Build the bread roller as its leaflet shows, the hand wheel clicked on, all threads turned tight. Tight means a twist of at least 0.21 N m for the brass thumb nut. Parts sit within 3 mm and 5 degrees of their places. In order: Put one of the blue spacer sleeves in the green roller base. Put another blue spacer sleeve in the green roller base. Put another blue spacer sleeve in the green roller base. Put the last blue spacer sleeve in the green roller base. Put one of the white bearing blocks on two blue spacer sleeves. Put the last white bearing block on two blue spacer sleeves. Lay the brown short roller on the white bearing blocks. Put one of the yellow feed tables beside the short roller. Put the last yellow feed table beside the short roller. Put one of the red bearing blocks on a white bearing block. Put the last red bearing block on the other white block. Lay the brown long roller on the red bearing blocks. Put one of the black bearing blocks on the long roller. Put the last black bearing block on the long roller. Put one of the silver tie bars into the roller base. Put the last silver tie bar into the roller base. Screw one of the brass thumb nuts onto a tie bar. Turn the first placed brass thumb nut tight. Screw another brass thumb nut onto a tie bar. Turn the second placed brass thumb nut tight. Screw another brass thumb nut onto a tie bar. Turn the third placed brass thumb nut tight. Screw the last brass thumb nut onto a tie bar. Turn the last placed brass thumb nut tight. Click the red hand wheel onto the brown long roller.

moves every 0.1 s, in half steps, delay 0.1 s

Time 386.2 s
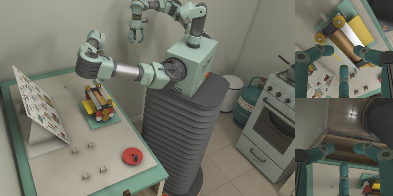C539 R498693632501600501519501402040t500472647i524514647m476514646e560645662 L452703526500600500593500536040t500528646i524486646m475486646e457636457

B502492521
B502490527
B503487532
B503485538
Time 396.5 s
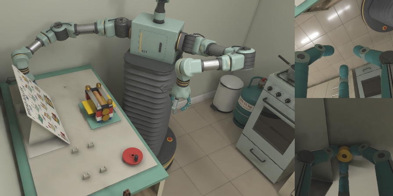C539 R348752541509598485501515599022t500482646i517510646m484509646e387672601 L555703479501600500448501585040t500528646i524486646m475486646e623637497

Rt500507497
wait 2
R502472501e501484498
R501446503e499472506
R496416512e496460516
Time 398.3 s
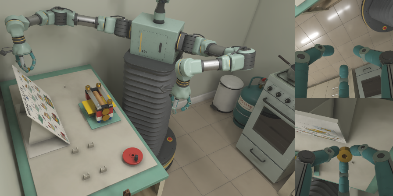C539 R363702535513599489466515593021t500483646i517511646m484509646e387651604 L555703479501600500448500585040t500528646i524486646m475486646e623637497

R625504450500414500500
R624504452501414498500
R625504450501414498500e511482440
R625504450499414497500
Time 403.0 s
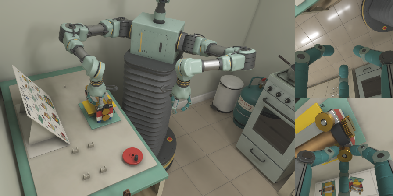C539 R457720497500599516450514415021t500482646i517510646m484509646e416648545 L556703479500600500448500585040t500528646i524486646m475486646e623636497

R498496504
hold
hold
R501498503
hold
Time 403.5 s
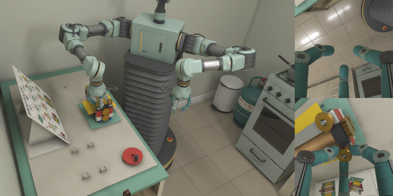C539 R456720497500599516450514415021t500482646i517510646m484509646e416648545 L556703479500600500448500585040t500528646i524486646m475486646e623636497

hold
Rt501507497i490495495m508496496
Rt500502499i497498499m503499499
Rt500499500i501500500m499500500
Rt500498500i502501500m498501500
Rt500497500i503501500m497502500
Rt500496500i503502500m497502500
Rt500496500i502501500
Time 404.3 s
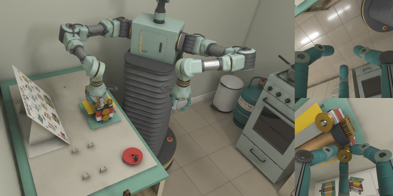C539 R457720497500599516450514415029t500478647i521512646m481511646e416648545 L556703479500600500448500585040t500528646i524486646m475486646e623636497

R498498504m498501500
R498498504497500501500
R498498504493500501500
R500498504488500501500
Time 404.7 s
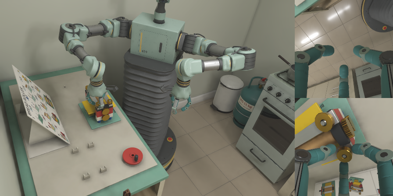C539 R456720497500599514450512414033t500475647i521512646m479512646e415648545 L556703479500600500448500585040t500528646i524486646m475486646e623636497

R500496504482500500500
R500496504479500501500m499500500
R500496504482500500500
R500498504487500500500
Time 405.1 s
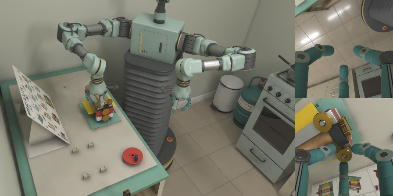C539 R456719497500600503450503414033t500475647i521512646m478512646e412648549 L556703479500600500448500585040t500528646i524486646m475486646e623636497

R501500503491500500500
hold
hold
hold
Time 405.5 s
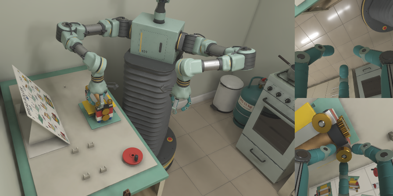C539 R457720497500600499450500414033t500475647i521512646m478512646e411649550 L556703479500600500448500585040t500528646i524486646m475486646e623636497

hold
R500496504500496500500
R498496504500488500500
R499498502500470500500
R499498502500452500500
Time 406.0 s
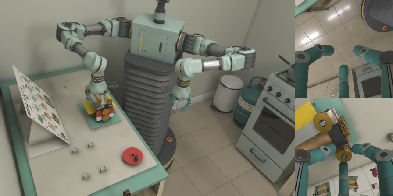C539 R456720497500600500456500410033t500475647i521512646m478512646e411648550 L556703479500600500448500585040t500528646i524486646m475486646e623636497

R501498503500440500500
R501496503500434500500
R501496503500432500500
R501498503500434500500
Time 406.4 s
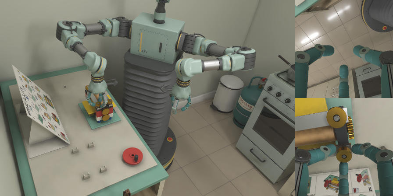C539 R457720497500600500499500400033t500475647i521512646m478512646e411647550 L556703479500600500448500585040t500528646i524486646m475486646e623636497

R498498504500454500500
R499498502
hold
hold
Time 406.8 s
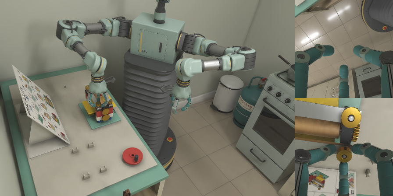C539 R457720497500600500514500401033t500475647i521512646m478512646e411646550 L556703479500600500448500585040t500528646i524486646m475486646e623636497

R501498503500506500500t500504500i497499500m503498500
R501498503500512500500t500505500i496498500m504498500
R501498503500530500500t500505500m504498500
R501498503500552500500t500505500i496498500m504498500
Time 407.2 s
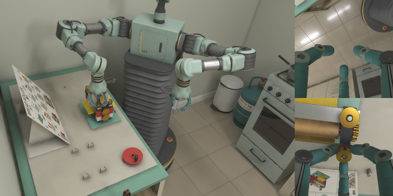C539 R457720497500600500507500400026t500479647i518511646m481510646e411646550 L556703479500600500448500585040t500528646i524486646m475486646e623636497

R499498502500582500500t500500499i496498500m504498500
R499498502500608500500t500501499i499500500m501500500
R499498502500624500500t500505498i495498498m505496498
R498498504499630502500t500510497i489496495m509493495
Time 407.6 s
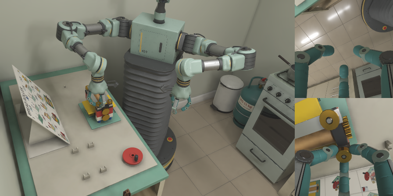C539 R457720497500600500441500419023t500481646i518509647m483511647e411648550 L556703479500600500448500585040t500528646i524486646m475486646e623636497

R498498504499632502500t500512495i485494492m513490492
R498498504500632500500t500508497i490496495m508493495e496530498
R498498504500632500500t500509497i489496495m509492495
R498498504500632500500t500510496i487495494m510491494
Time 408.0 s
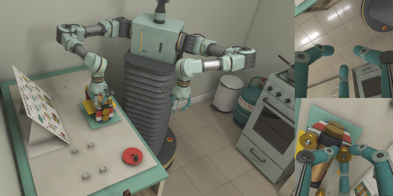C539 R457720497500600500403500477022t500482647i517509646m484510646e410653550 L556703479500600500448500585040t500528646i524486646m475486646e623636497

R500498504499632502500t500509496i489496495m509492495
R500498504499632502500t500508496m508493495
R500498504499632502500t500507497i490497496m507493496
R500498504500632500500t500508497i489496495m509492495
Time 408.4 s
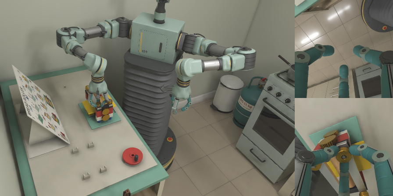C539 R457720497500600500423499564022t500482646i517509646m484510646e410657550 L556703479500600500448500585040t500528646i524486646m475486646e623636497

R500498504500632500500t500510496i487495494m510491494e501536498 Le493502496
R501498503500632500500t500511495i486494493m511490493
R501498503500632500500
R501498503500632500500
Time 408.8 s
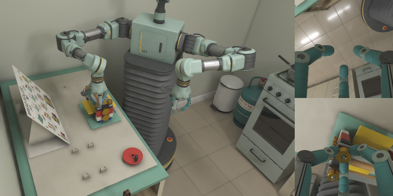C539 R457720497500600501494499600021t500482646i517509646m484510646e410663550 L556703479500600500448500585040t500528646i524486646m475486646e623636497

R501498503499632502500
R501498503499632502500
R501496503500630500500
R501498503500630500500e506538497
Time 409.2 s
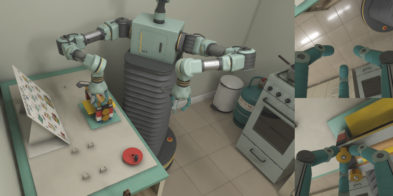C539 R457720497500600500568500573021t500482646i516509646m483510646e410668550 L556703479500600500448500585040t500528646i524486646m475486646e623636497

R501498503500632500500t500509497i489496495m510491495
R501498503500632500500t500507497i490496495m509492495
R501498503500632500500t500509496i489495494m510491494
R499498502500632500500t500508497i490496496m509492495e506514497
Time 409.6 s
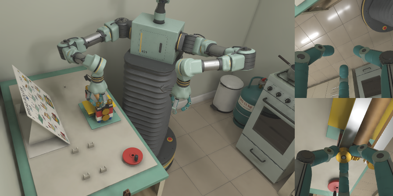C539 R457720497500600500600500500022t500482646i516510646m483510646e411675550 L556703479500600500448500585040t500528646i524486646m475486646e623637497

R499498502500632500500t500507497i491496496m508492495e504504497
R499498502500632500500t500508496i489496495m510492494e505500496
R499498502500632500500t500507497i490496495m508492495
R499498502500624500500t500508497i489495495m509492495
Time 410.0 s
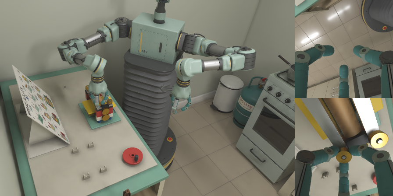C539 R457720497500600500569500427022t500482646i516510646m483510646e411676549 L556703479500600500448500585040t500528646i524486646m475486646e623636497

R499498502500586500500t500507498i491496496m508492496
Rt500507497
R499496502500512500500i490496495m509492495
Ri491496496m508492495
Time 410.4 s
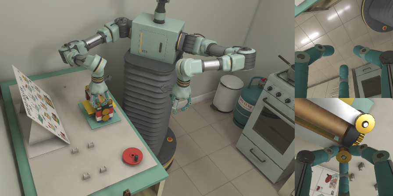C539 R457720497500600500546500411022t500482646i517510646m483510646e412678549 L556703479500600500448500585040t500528646i524486646m475486646e623636497

hold
Rt500505498i493497497m506494497
R499498502498496499500t500502499i497499499m502498499
R499498502498488499500t500499500i501500500m499501500
R498498504500470500500t500498500i502501500m498501500
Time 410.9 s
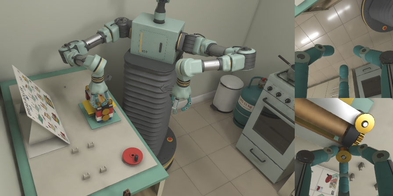C539 R457720497500600500550500413025t500480647i518510646m482510646e412678549 L556703479500600500448500585040t500528646i524486646m475486646e623636497

R498498504500448500500t500497500i503502500m497502500
R499498502500418500500t500497500i503502500m497502500
R499498502500392500500t500497500i502501500
R501496503500376500500i501501500
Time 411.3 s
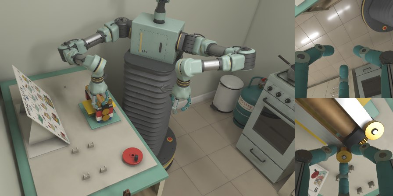C539 R457720497500600500581500442031t500477647i521512646m479512646e411674549 L556703479500600500448500585040t500528646i524486646m475486646e623636497

R500496504500370500500i501501500
R501498503500368500500t500499500
R499498502500368500500
R499498502500368500500
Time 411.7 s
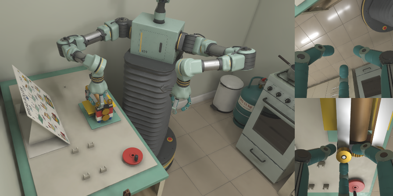C539 R457720497500600500598500519033t500475647i521513646m479512646e410668550 L556703479500600500448500585040t500528646i524486646m475486646e623636497

R501498503501370498500
R500496504501370498500
R500496504500368500500
R498496504500368500500
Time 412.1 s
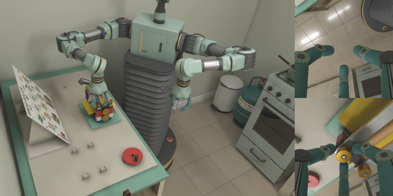C539 R457720497500600501544500590033t500475647i521513647m479512646e410662550 L556703479500600500448500585040t500528646i524486646m475486646e623636497

R501498503500368500500
R501498503501370498500
R501498503500368500500
R499498502498368499500
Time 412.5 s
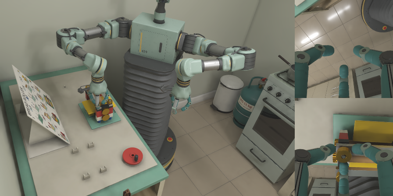C539 R457720497500600501475499597033t500475647i521513647m479512646e410656550 L556703479500600500448500585040t500528646i524486646m475486646e623636497

R499496502498368499500e503484499
R499498502501368498500
R501498503500368500500
R501498503500368500500
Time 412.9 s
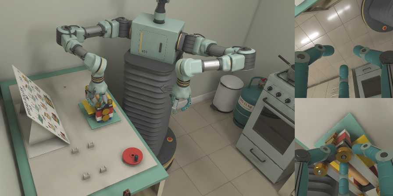C539 R457720497500600500412500548033t500475647i521513647m479512646e410652550 L556703479500600500448500585040t500528646i524486646m475486646e623637497

R500496504500370500500
R498496504500370500500
R499498502500368500500
R501498503500368500500
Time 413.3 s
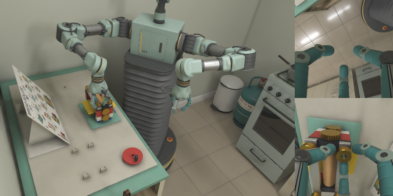C539 R457720497499600500408499460033t500475647i521513647m479512646e411648550 L556703479500600500448500585040t500528646i524486646m475486646e623637497

R501498503500368500500
R501496503500368500500
R499498502501368498500
R498498504500368500500
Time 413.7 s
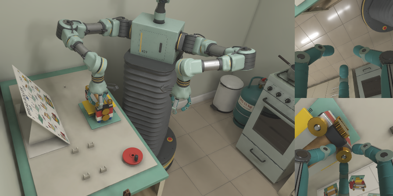C539 R457720497500600500457500410033t500475647i521513647m479512646e412645550 L556703479500600500448500585040t500528646i524486646m475486646e623637497

R498498504500376500500
R500498504500414500500
hold
R499498502500488500500
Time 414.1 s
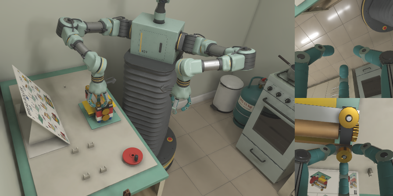C539 R457720497500600500514500401033t500475647i521513647m479512646e412643550 L556703479500600500448500585040t500528646i524486646m475486646e623637497

hold
hold
R501498503500504500500t500505500i497498500m503498500
R502496501500512500500i496497500m504498500
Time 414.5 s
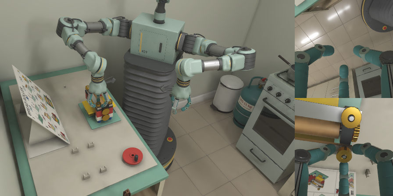C539 R457720497500600500513500401030t500478647i520512647m480511647e412642550 L556703479500600500448500585040t500528646i524486646m475486646e623637497

R502496501500530500500t500505500m504498500
R501498503500552500500t500505500i496498500m504498500
R501498503500582500500t500501500i496498500m504497500
R501498503500608500500t500500499i498499500m500499500
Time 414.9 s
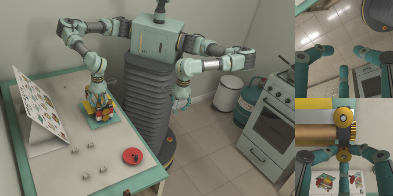C539 R457720497500600500477500403024t500480648i518509647m483511647e412643550 L556703479500600500448500585040t500528646i524486646m475486646e623637497

R499498502500624500500t500506497i494498497m505496497
R499498502500628500500t500511496i489496495m510493494
R498498504500630500500t500513495i486493492m515491492
R498498504499630502500t500511495
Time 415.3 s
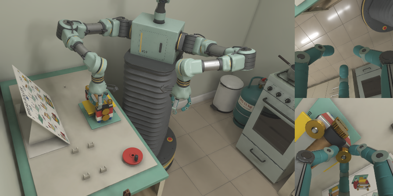C539 R457720497500600500420500439022t500482646i517508646m484511647e412646549 L556703479500600500448500585040t500528646i524486646m475486646e623637497

R498498504499630502500
R499498502499630502500i486494493e497528496
R499498502498630499500m513490493
R500498504498630499500
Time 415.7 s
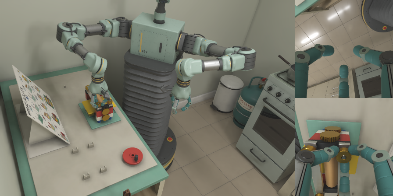C539 R457720497500600500403500525021t500482646i517508646m484511647e411651549 L556703479500600500448500585040t500528646i524486646m475486646e623636497

R500496504500630500500
R501498503500630500500
R501498503500630500500
R501498503500630500500
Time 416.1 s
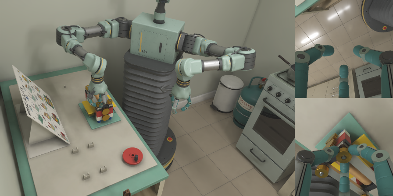C539 R457720497500600500451500587021t500482646i517508646m484511647e410655550 L556703479500600500448500585040t500528646i524486646m475486646e623637497

R501496503500630500500
R501498503500630500500i485495493
R501498503499630502500
R503498504500630500500
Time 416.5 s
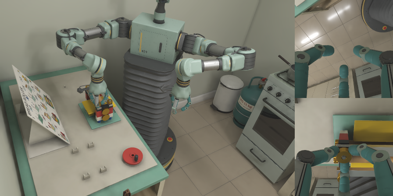C539 R456720497500600500519500598021t500482646i517508646m484511647e409659550 L556703479500600500448500585040t500528646i524486646m475486646e623637497

R504496502500630500500
R502498501500630500500e505536496
R502498501500630500500
R502498501500630500500
